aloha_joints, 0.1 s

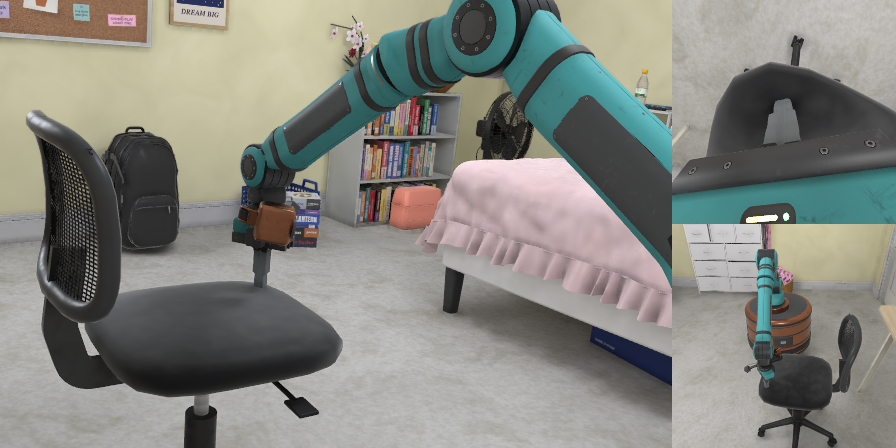R joints -37 50 73 1 57 -119, 837 579 502, -1 1 -100, -42 -91 0, 0. Camera -488 576 948, 97 -10 -24, -8 -99 8
[-0.639, 0.865, 1.282, 0.011, 0.991, -2.074, 0.00]

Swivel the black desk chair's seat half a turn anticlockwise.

[-0.646, 0.889, 1.250, 0.001, 1.001, -2.118, 0.00]
